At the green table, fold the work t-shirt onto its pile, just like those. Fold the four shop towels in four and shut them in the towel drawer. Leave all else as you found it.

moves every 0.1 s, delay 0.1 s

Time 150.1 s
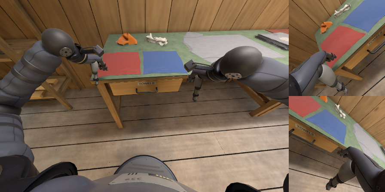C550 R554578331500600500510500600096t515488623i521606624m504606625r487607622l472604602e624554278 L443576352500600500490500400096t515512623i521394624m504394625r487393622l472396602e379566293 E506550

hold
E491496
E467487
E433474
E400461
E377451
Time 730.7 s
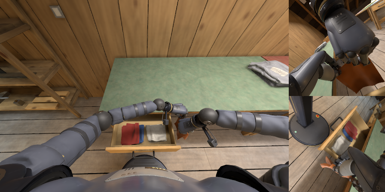C552 R563650300541591511409541498000t513539625i521553626m504553626r488547622l472549610e630564268 L563650325542591499409542498000t516461624i521446627m504447626r487452621l473451609e448606298 E500552

R482515499501500497500 L482515500
R479511499501500497500 L479512500500500498500
R477509499500500498500 L477510499500500497500e480507493
R477509500500500498500 L476509499e480507492
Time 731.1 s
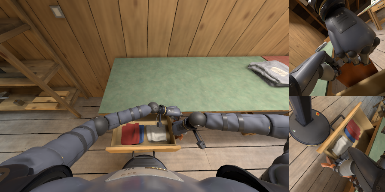C552 R555658300545589512411546498000t513539625i521553626m504553626r488547622l472549610e623572278 L554658324545589499411545498000t516461624i521446627m504447626r487452621l473451609e440611293 E500552

R477510500500500498500 L477509500500500498500e482508490
R478511499500500498500e480514520 L478511499500500498500e485509488
R478511499500500498500 L478512499500500497500e486508487
R478511500500500498500 L478511499e486507487
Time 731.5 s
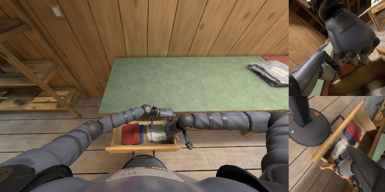C552 R546662300548587511412548498000t513539625i521553626m504553626r488547622l472549610e615578287 L545662324548588500412548498000t515461624i521446627m504447626r487452621l473451609e433615288 E500552

R478511499 L479511499e488507488
R479512499500500499500 L479512499500500499500e489506489
R480512499 L479513499e489505490
R480513499 L480514500
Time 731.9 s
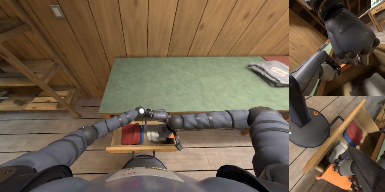C552 R538666300549586511413550498000t513539625i521553626m504553626r488547621l472549610e608584291 L537666324550587500413550498000t515461624i521446627m504446626r487452621l473451609e429617284 E500552

R480514499 L480513500
R480514500 L480514500
R480513500 L480514500
R480513499 L480514499
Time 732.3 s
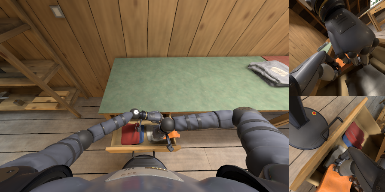C552 R528673299550586511414550498000t513539625i521553626m504553626r488547621l472549610e598591295 L527673324550587500413550498000t515461624i521446627m504446626r487452621l473451609e424619279 E500552

R480513499 L480513499
R480513499 L480513499
R479513500 L480513500
R479512500 L480513500
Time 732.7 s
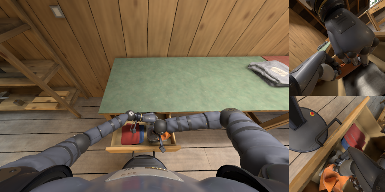C552 R521678299550586511414550498000t513539625i521553626m504553626r488547621l472549610e591595296 L520678324550587500413550498000t515461624i521446627m504446626r487452621l473451609e422620276 E500552

R481510500 L481511499
R484508499 L483509500
R487506499 L487506500e495499500
R491505500 L491505500
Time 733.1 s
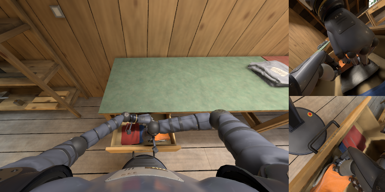C552 R513682299550586511414550498000t513539625i521553626m504553626r488547621l472549610e583600297 L512682324550587500413550498000t515461624i521446627m504446626r487452621l473451609e419621273 E500552

L496502500
hold
hold
hold
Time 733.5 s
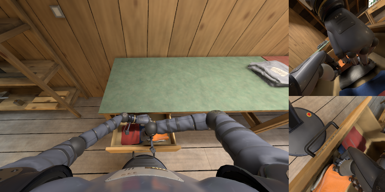C552 R510684299550586511414550498000t513539625i521553626m504553626r488547621l472549610e581601297 L510684323550587500413550498000t515461624i521446627m504446626r487452621l473451609e418620273 E500552

hold
R499500500m501488494 Lt504467483
Rt505527488i499487494m501494496r499505501l499504500 L499499500t502477489i499515493m500506496r500496501l499496501
R498499499t503506496i500502498m501505498r499513501l498512501 L498499500t500496497i500498499m500495498r500489501l499489501
R498499499t502490499i501512499m501512499r500517500l500516500 L497499500t499510500i499490499m500489499r500486500l499483500
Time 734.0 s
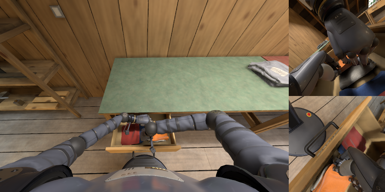C552 R510684299550586511413550498000t513539625i520553626m503553626r488548622l472550610e581601297 L510683323550587500413550498000t516461624i522445627m504446626r487452622l472450609e418620273 E500552

R497499500t502487499i501516500m500512499r501512500 Lt499514501i498488499m501488500r500484501
R498499500t502485500i501512500m500511500r501508499 L498499500t499515501i499489499m501490500r500490499l501494499
R499499500t500493500i500505500m500504500r500505500l501505499 Lt500507501i500495500m500496500l501495500
Rt500499501i500499500 Lt500501500i500499500
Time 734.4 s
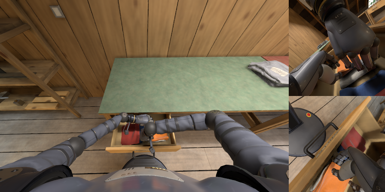C552 R509683299550586511413550498023t515528624i521567626m504566625r488564622l472565610e580601297 L509683323550587500413550498023t515472624i521434625m504434625r487435622l472434609e417620273 E500552

Rm500499500 Li500501500m500501500
Rm500499500 Lm500501500
Rt500501500
hold
R499498500 L499499500
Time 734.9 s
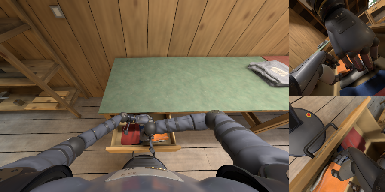C552 R509683299550586511413550498024t515527625i521567626m504567625r487567622l473569609e580601297 L508683324550587500413550498024t515473624i521433625m504434625r487433621l472431610e417620273 E500552

R494492500 L494492499
R489484500500500502500 L489484499500500501500
R486473499500500504500e499491509 L487473500500500504500
R487464499500500506500e504487509 L488464500500500507500
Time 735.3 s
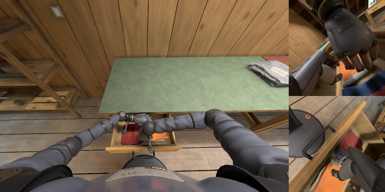C552 R506678299548587511412548498024t515528625i521566626m504566625r487567622l473569609e579600298 L505678323549587500413549498024t515473624i521433625m504434625r487433621l472431610e413619272 E500552

R492460500500500508500e513485506 L488460500499500508500
R499461500499501510500 L487461499499499509500
R507463500499503511500 L482464499500496510500
R513466499498505512500 L476466500500493511500
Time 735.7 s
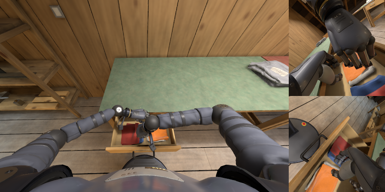C552 R503660299535593510406535499024t515528625i521566626m504566625r487567622l473569609e588593300 L498661323535594501407535496024t515473624i521433625m504434625r487433621l472431610e397606278 E500552

R517470499497507512500 L471470500500490510500e468468502
R519474499497508512500 L469473499499489507500
R521480498498508513500 L466477498499488504500
R522486495498509513500 L464479498499487502500
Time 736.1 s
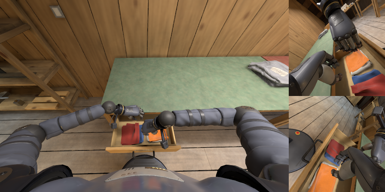C552 R509650298520598505402519508024t515528625i521566626m504566625r487567622l473569609e600588295 L486650323525597505405525483024t515473624i521433625m504434625r487433621l472431610e387596278 E500552

R524489493499511511500 L464481497500487500500
R525491492500513510500 L465484497500487498500
R525493490501513510500 L465486497500487498500
R525494489501513510500 L466488496501486498500
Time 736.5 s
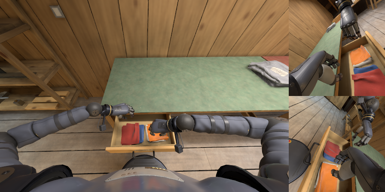C552 R519645295503600502403503524024t515528625i521566626m504566625r487567622l473569609e617584280 L471643322524597509410526465024t515473624i521433625m504434625r487433621l472431610e375587268 E500552

R524495488501513509500 L467489495501486498500
R524496488502514508500 L467489495501486498500
R523498488503514508500 L467490496501486498500
R522499488504514508500 L467491495502486498500
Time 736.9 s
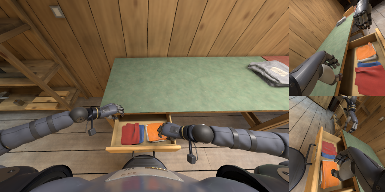C552 R529643290491599505410489543024t515528625i521566626m504566625r487567622l473569609e629577262 L457638321524596516420529447024t515473624i521433625m504434625r487433621l472431610e366576256 E500552

R520500488504513508500 L469491495502486498500
R519501488504511507500 L471491494501486498500
R514502490504509505500 L477493495501489498500
R509501494503506504500 L485496496501493499500
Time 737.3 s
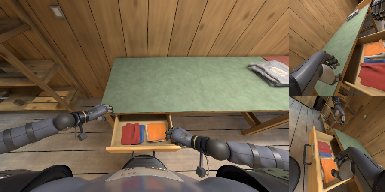C551 R537643286482597513421477557024t515528625i521566626m504566625r487567622l473569609e635569246 L444634319523594523433533433024t515473624i521433625m504434625r487433621l472431610e361565245 E500552

R506501496502504503500 L490498498501495500500
R506502497502504502500 L491498498501496500500e499490496
R505502496502504501500 L491498497501496499500e498486498
R506501496502504501500 L489498497500495500500
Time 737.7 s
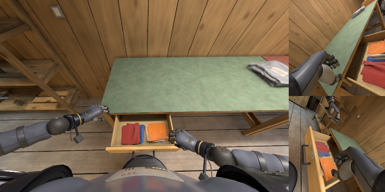C552 R540644284479596518426472561024t515528625i521566626m504566625r487567622l473569609e636565241 L439632317522594527439535429024t515473624i521433625m504434625r487433621l472431610e360558241 E500552

R505500496501504502500 L490498497500495500500
R506501496502504502500 L492498497501495499500
R507503495502505503500 L491497495501494498500
R508503493503506503500 L487495495502493498500
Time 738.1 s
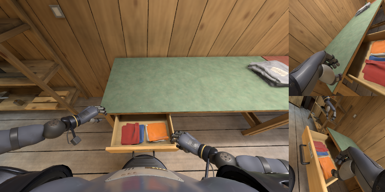C552 R542644282477595522430469565024t515528625i521566626m504566625r487567622l473569609e636564240 L435631316521593529444536425024t515473624i521433625m504434625r487433621l472431610e360551243 E500552

R509503492503506503500 L486495494502493498500
R509503492504507503500 L484495494502492499500
R510504491504508504500 L481496493502490499500
R510505490504508504500 L481496492503489498500
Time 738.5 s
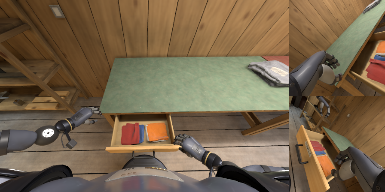C551 R546645279475593529439462569024t515528625i521566626m504566625r487567622l473569609e636562238 L429629314519592534453539421024t515473624i521433625m504434625r487433621l472431610e360541245 E500552

R508504491504507503500 L484496493503491499500
R505503494503505502500 L489497495501494500500
hold
hold
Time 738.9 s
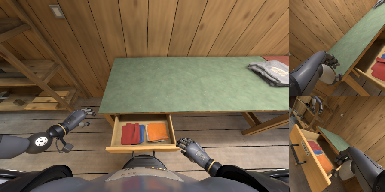C551 R548646276474590535447456572024t515528625i521566626m504566625r487567622l473569609e636563237 L423628312517591538463542417024t515473624i521433625m504434625r487433621l472431610e361534246 E500552

hold
R500500500 L500500500
R498500500t500506500i500494500m500496501r500495500l500496500
R491499503500501500500e498510494
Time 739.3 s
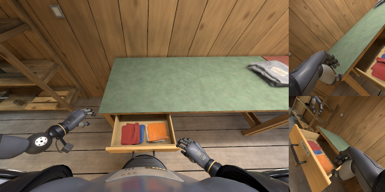C552 R548646276474590535447456572024t515528625i521566626m504566625r487567622l473569609e636563236 L423628312517591538463542417024t515473624i521433625m504434625r487433621l472431610e361534246 E500552

R482497507500503500500i500493500m500495500r500494500l500496500
R473497510499504500500t500505500i500493500m500494500r500494500l500496500
R468496513499504499500t500505500i500494500m500494500r500494500l500496500
R466497513499504499500t500505500i500493500m500494500r500494500l500496500
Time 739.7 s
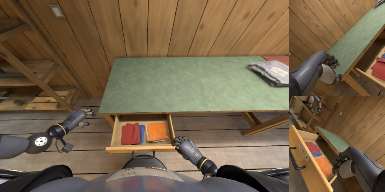C552 R538646280477590536450457576007t515535625i521557626m504559626r487558622l473562609e633576233 L423628312517591538463542417024t515473624i521433625m504434625r487433621l472431610e361534246 E500552

R465497514499505499500t500505499i500494499m500494499r500494500l500496500
R465498514499505500500t500505499m500494499r500494500l500496500
R466499514500505500500t500505500m500495500l500496500 L500500500501500499500
R467500514500504499500m500497500l500496500e468545506
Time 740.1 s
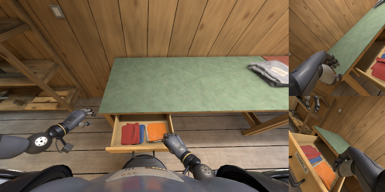C552 R524645286480591536456458579000t515540624i521552625m504552625r487551622l473558609e622596231 L423628312517591539463542417024t515473624i521433625m504434625r487433621l472431610e361534246 E500552

R466500515499504499500t500504498i499496499l500495500e465543510 L500500500500500500500
R466500515499505499500t501513494i499491497m500496498e461540510
R466501515499505499500t500504498i499495499m500499499e459537508
R467503515499505500500i500497499e458533508
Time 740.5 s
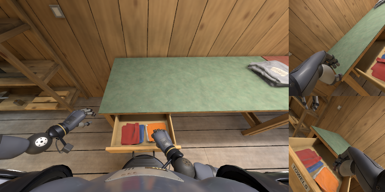C552 R511645292483592536460460582000t515543623i521551626m504550625r487551622l473553609e610610234 L423628312517591539463542417024t515473624i521433625m504434625r487433621l472431610e361534245 E500552

R467504515498505500500
R467505515498505499500
R467506516499504499500 L500500500
R468508516499504500500t501504499
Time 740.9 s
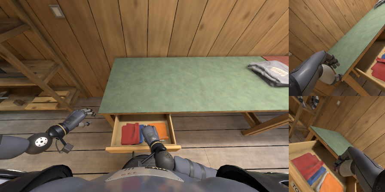C552 R495648299487593535466463586000t514541624i521549625m504550625r487551622l473553609e587625239 L423628312517591539463542417024t515473624i521433625m504434625r487433621l472431610e361534246 E500552

R469509516499505500500e461514511
R470510517499505500500 L500500500
R471512518499504500500t501504499i500501500
R473514519500503500500
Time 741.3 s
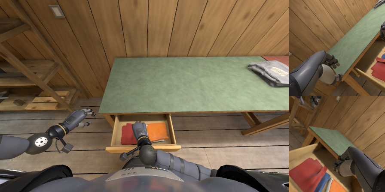C552 R484651305489593534471464589000t514540624i521549625m504550625r487551622l473553609e575629242 L423628312517591539463542417024t515473624i521433625m504434625r487433621l472431610e361534246 E500552

R475517519500503500500
R478521519500503500500
R481525518
R483527517500502500500t501504498e482499512
